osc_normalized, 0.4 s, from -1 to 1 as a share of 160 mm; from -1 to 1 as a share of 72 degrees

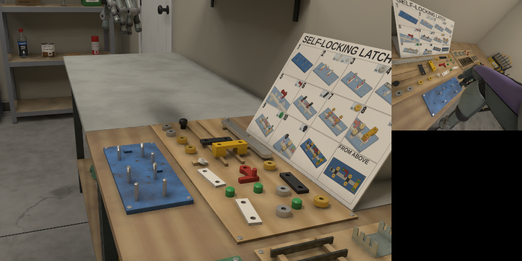R 170 597 281, 0 0 -100, 100 0 0, 92, tips 15 -10 122, 20 103 119, 4 90 124, -13 96 122, -28 97 101. Base. Camera 907 59 376, -64 68 -35, 72 69 3

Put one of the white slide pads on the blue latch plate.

[0.000, 0.000, 0.000, 0.000, 0.000, 0.000, -0.40, 0.000, 0.000, 0.000, -0.008, 0.000, 0.000, 0.012, -0.181, -0.177, 0.023, -0.240, -0.260, 0.056, -0.310, -0.209, 0.000, 0.000, 0.000]
